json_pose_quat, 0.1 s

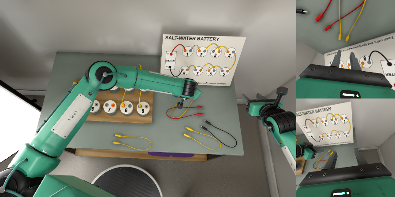R 706 -354 296, 67 32 -67, 43 -90 0, 56. L 734 -123 118, 47 -16 -87, 32 95 0, 28. Base. Camera 236 -74 1062, 35 14 -93, 39 -92 1
{"right": {"position": [0.706, -0.354, 0.296], "rotation": [0.088, -0.891, -0.200, -0.397], "gripper": 0.056}, "left": {"position": [0.734, -0.123, 0.118], "rotation": [0.255, 0.155, 0.953, -0.041], "gripper": 0.028}, "base": [0.000, 0.000, 0.000]}

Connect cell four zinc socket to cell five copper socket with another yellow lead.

{"right": {"position": [0.707, -0.354, 0.296]}, "left": {"position": [0.748, -0.123, 0.093], "rotation": [0.265, 0.197, 0.942, -0.056]}}
